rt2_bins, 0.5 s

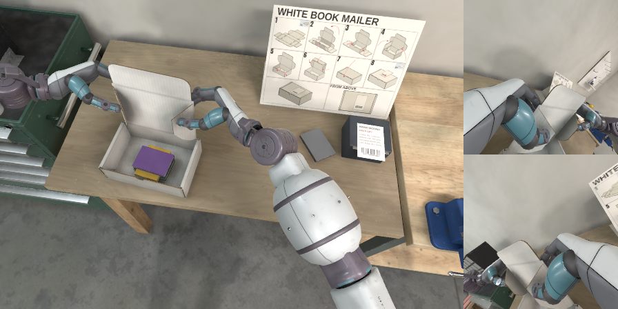R 735 -52 1064, -8 94 -33, 100 9 1, 32, tips 21 29 153, 30 81 154, 6 80 154. L 752 122 1062, -26 -90 -35, -96 28 0, 33, tips 21 -28 153, 30 -82 154, 6 -82 154. Base. Camera 302 -221 1698, 46 5 -89, 15 -99 2

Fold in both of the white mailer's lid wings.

0 130 131 126 128 129 94 211 128 131 128 128 126 128 128 127 127 131 123 126 128 129 161 206 128 125 128 128 130 127 128 130 128 128 128 128
